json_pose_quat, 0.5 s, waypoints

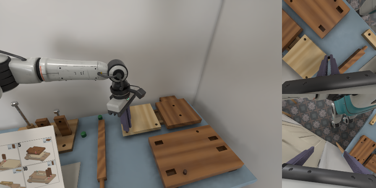R 290 -334 378, 0 0 -100, 42 91 0, 128. L 460 271 102, 2 -7 -100, -100 -9 -1, 10. Base. Camera 148 41 531, 73 38 -56, 47 -89 0
{"right": {"position": [0.290, -0.334, 0.378], "rotation": [0.002, 0.216, 0.976, -0.001], "gripper": 0.128}, "left": {"position": [0.460, 0.271, 0.102], "rotation": [0.019, 0.738, -0.674, 0.030], "gripper": 0.010}, "base": [0.000, 0.000, 0.000]}

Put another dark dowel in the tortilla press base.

{"right": {"position": [0.290, -0.335, 0.377]}, "left": {"position": [0.567, 0.105, 0.105], "rotation": [0.015, 0.892, -0.443, 0.093], "gripper": 0.000}}
